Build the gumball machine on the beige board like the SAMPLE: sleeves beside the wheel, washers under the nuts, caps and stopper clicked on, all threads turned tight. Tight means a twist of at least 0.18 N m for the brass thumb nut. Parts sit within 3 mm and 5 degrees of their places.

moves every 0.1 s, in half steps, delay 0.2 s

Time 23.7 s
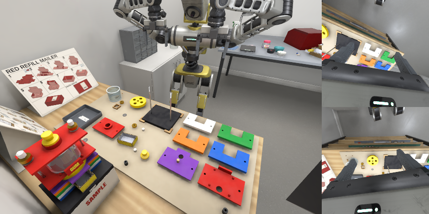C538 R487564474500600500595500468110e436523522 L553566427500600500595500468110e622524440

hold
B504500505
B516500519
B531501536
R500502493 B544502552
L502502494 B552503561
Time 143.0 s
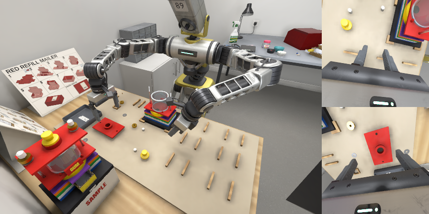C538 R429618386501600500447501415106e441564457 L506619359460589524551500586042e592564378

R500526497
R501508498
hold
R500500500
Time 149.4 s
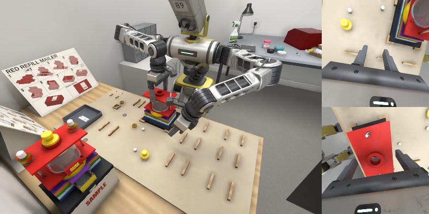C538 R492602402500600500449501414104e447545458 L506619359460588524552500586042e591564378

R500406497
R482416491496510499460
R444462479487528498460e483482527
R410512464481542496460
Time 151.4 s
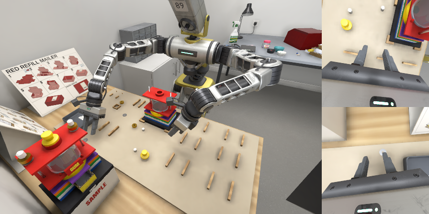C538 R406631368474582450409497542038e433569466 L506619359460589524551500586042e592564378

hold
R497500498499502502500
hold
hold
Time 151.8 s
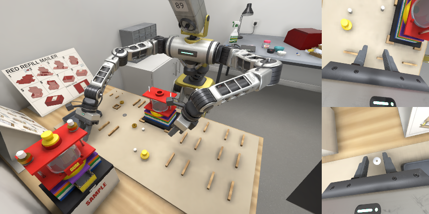C538 R400635365469580448414500551038e435575462 L506619359460589524551500586042e592564378

R502512501
R502526501
R500532500
R500526500
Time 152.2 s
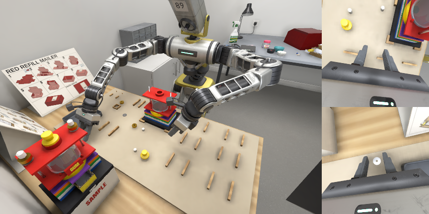C538 R400636365469580448414500552038e436575461 L506619359460588524552500586042e591564378

R500514500
hold
hold
R500508500501500498480
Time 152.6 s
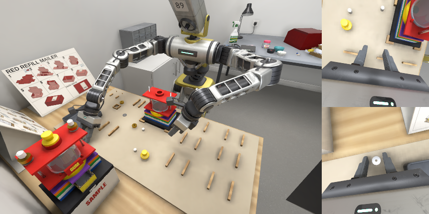C538 R400640365469579448414500551038e436578461 L506618359460588524552500586042e591564378

hold
R502508501
hold
hold
R502508501501500498495
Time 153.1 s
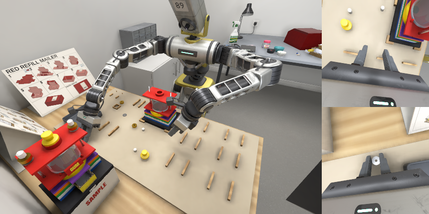C538 R400640365469579448414500551021e436578461 L506619359460588524552500586042e591564378

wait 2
R502482501
R508454503501498498500
R530420510500490500500
R566408519500482500500
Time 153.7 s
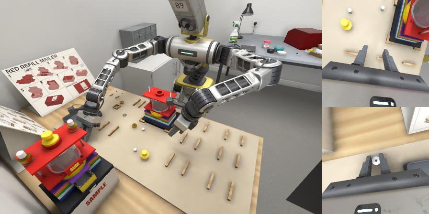C538 R400638365469580448414500551021e436577461 L506619359460588524551500586042e592564378

R597418527500472500500
R620436533501466498500e475440554
R630448536501462498500
R632450537501462498500
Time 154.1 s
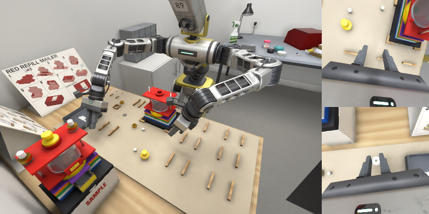C538 R415620370477579444407500537021e430565470 L506618359460588524552500586042e591564378

R633452538500462500500
R634452537500460500500
R634452537501460498500e505468514
R633450538501462498500
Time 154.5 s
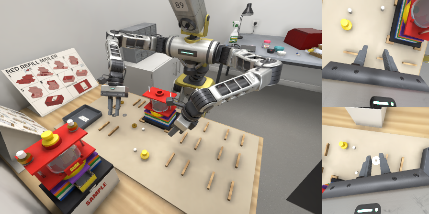C538 R443609378493579439401500511021e427556479 L506619359460588524552500586042e591564378

R635450540503462500500
R635452540501460498500
R633452538500460500500
R628454539500462500500
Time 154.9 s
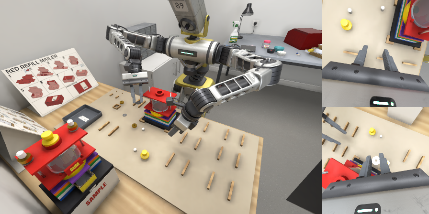C538 R471599386510580441402500483021e429549480 L506618359460588524552500586042e591564378

R611460535500468500500e524470481
R587472527501474498500
R560490517501482498500
R537506510501490498500
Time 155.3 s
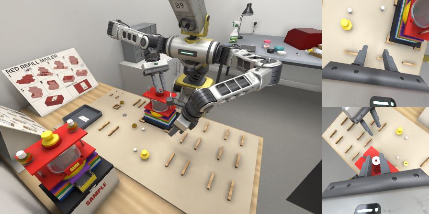C538 R497590394525580445409499458021e433543477 L506618359460588524552500586042e591564378

R518508506500494500500
hold
hold
hold
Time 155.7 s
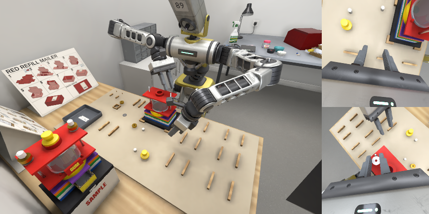C538 R504590396529580447413500451021e435542474 L506619359460588524552500586042e591564378

R509502484498500499500
R516502472
R514504478
R504504491
R498504499 L499500502
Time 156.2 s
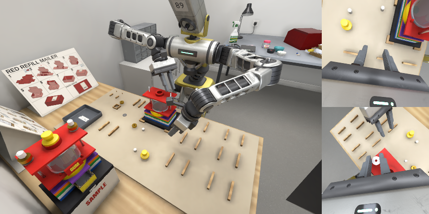C538 R505590393530580447413500451021e437543471 L506619359460589524551500586042e591564378

R500504500
R500506500
R500508500
hold
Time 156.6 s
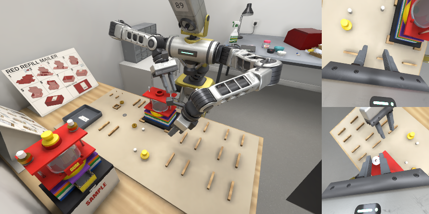C538 R506591392530579447413500451021e437543470 L505619359460588524551500586042e591564378

hold
hold
R500514500
R500528500
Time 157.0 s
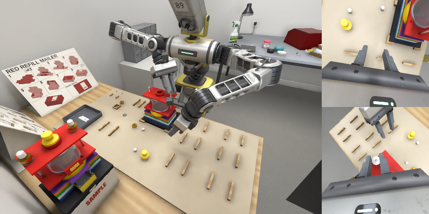C538 R506592392530579447413500451021e437543470 L505619359460588524552500586042e591564378

R500532500
R500528500
R500518500
hold
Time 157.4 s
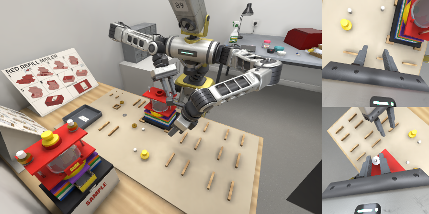C538 R506597392530579447413500451021e437545469 L505619359460588524552500586042e591564378

hold
R500500500500500500511
hold
hold
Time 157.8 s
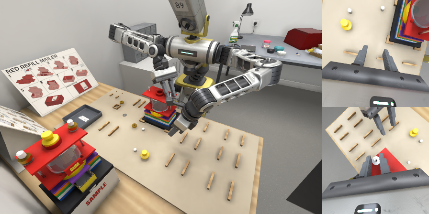C538 R506599392529579447413500451021e437546469 L505619359460588524552500586042e591564378

hold
R500498500
R500478500
R500452500
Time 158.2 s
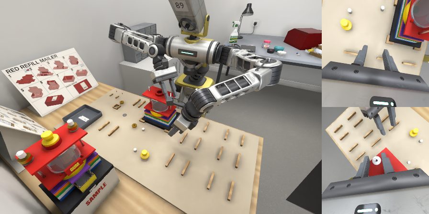C538 R506599392530579447413500451032e437546469 L505619359460588524552500586042e591564378

R497418500500502500500e508466516
R490404503503504500506e510460520
R451440513514516501500
R407494526528530503500
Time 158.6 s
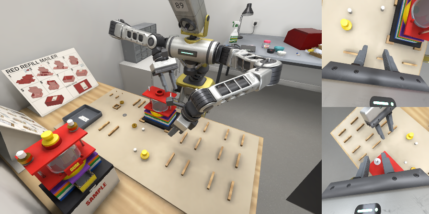C538 R505586392529579447412500452032e437542471 L505619359460588524552500586042e591564378

R382532532532538504500
R381548534534538505500 L500500500
R380556535536540504500
R380556535536540504500e482510524
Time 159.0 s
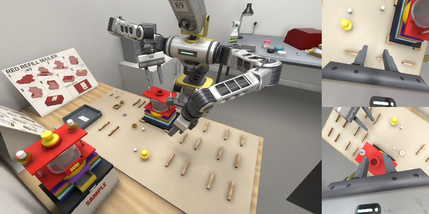C538 R486586397517589458404506473038e435540478 L505619359460588524552500586042e591564378

R381556537535540503500
R383552538534538505500
R384556536535538506500
R391560534534536505500
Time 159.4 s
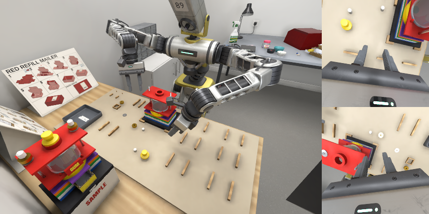C538 R460597405506598479400506504038e430543483 L506619359460588524551500586042e592564378

R425584524523526502500
R461608513512514501500e490538490
R486618505
R497612500500500503500
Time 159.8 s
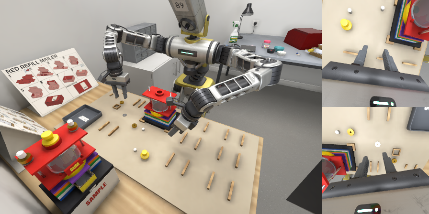C538 R441613411501600499404502527038e428549483 L506619359460589524551500586042e592564378

R500586500
R500556500
R501526498
hold
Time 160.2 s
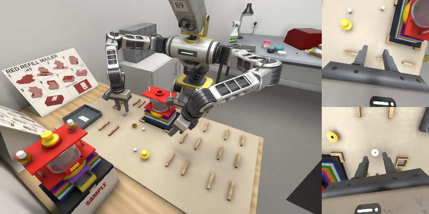C538 R440634412500600500404500527038e426558479 L506619359460589524551500586042e592564378

R500500500
hold
R500502500
R502512501
R503524502
